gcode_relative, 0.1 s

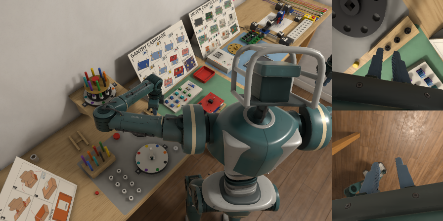R 458 -520 975, 0 1 -100, -30 -95 -1, 30. L 355 352 906, 1 1 -100, 99 -16 1, 18. Base. Camera -473 318 1946, 62 -2 -78, -3 -100 0

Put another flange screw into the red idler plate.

T2 G91 G1 X0.0 Y0.1 Z-1.4 A-0.2 B0.0 C10.7 S18.0
